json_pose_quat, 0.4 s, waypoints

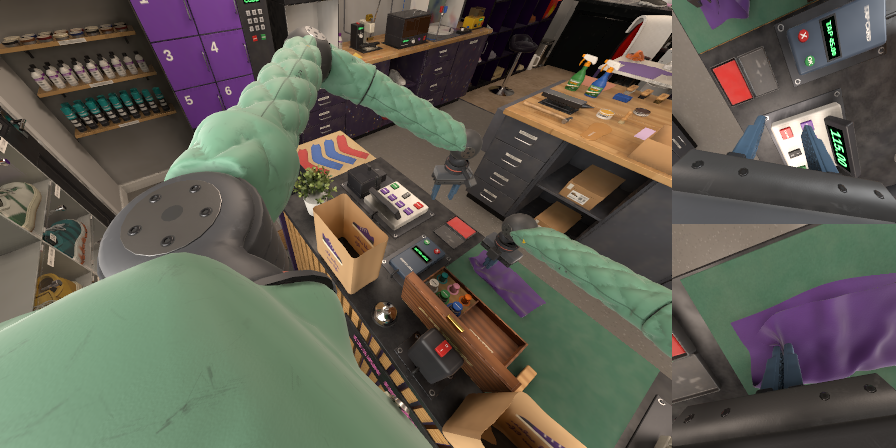R 829 129 903, 0 -2 -100, -11 -99 2, 3. L 794 379 1072, 0 0 -100, -82 57 0, 51. Base. Head 55 50. Camera 113 70 1696, 36 52 -77, 82 -57 -1
{"right": {"position": [0.829, 0.129, 0.903], "rotation": [0.012, 0.998, -0.055, -0.001], "gripper": 0.003}, "left": {"position": [0.794, 0.379, 1.072], "rotation": [0.001, 0.462, -0.887, -0.001], "gripper": 0.051}, "base": [0.000, 0.000, 0.000], "head": [0.959, 0.872]}

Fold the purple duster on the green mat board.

{"right": {"position": [0.831, 0.117, 0.902], "rotation": [0.012, 0.998, -0.056, -0.001], "gripper": 0.000}}
